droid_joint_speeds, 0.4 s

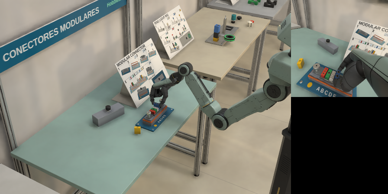R joints -15 34 101 22 -99 9, 658 274 90, -16 32 -94, 91 41 -1, 16, tips 20 32 148, 20 80 150, 8 54 76, -14 51 67. Torso joints 533. Base. Camera -816 1360 1335, 69 -47 -55, -57 -82 -1

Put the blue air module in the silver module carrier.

[0.00, -0.04, -0.02, 0.00, 0.05, -0.02, 0.99, 0.000, 0.000, 0.000, 0.000, 0.000, 0.000, 0.000, 0.000, 0.000, 0.000, 0.000, 0.000, 0.000, 0.000, 0.000, 0.000]
